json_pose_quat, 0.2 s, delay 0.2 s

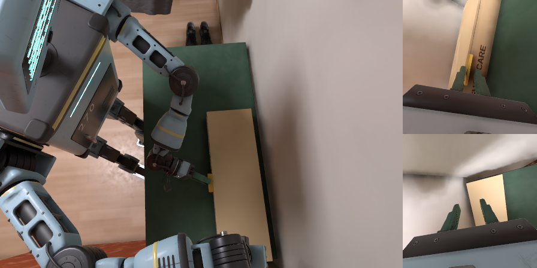R 693 -255 299, 42 -5 -90, -84 -40 -37, 46. L 507 -85 65, 96 -3 -29, -29 -12 -95, 21. Base. Camera 517 -168 1039, -9 25 -96, 94 35 0
{"right": {"position": [0.693, -0.255, 0.299], "rotation": [0.099, -0.812, 0.541, -0.195], "gripper": 0.046}, "left": {"position": [0.507, -0.085, 0.065], "rotation": [0.387, -0.594, 0.538, -0.456], "gripper": 0.021}, "base": [0.000, 0.000, 0.000]}

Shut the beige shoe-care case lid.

{"right": {"rotation": [0.099, -0.812, 0.541, -0.196], "gripper": 0.067}, "left": {"position": [0.474, -0.082, 0.072], "rotation": [0.384, -0.595, 0.537, -0.459], "gripper": 0.032}}
